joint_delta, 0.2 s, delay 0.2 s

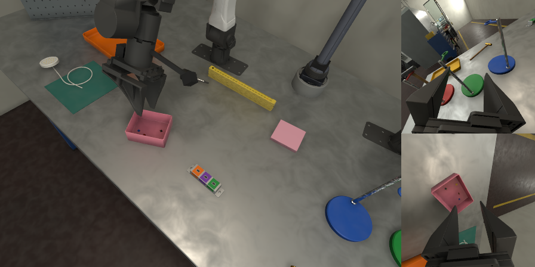R joints -5 1 112 40 88 79, 439 -284 909, 45 0 -89, 89 10 45, 50. L joints -68 -40 172 9 13 88, 266 340 933, 96 -24 -17, -29 -70 -65, 75. Camera 678 -8 1333, -49 -26 -83, -56 83 7

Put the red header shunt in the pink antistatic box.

R482335646393474494499
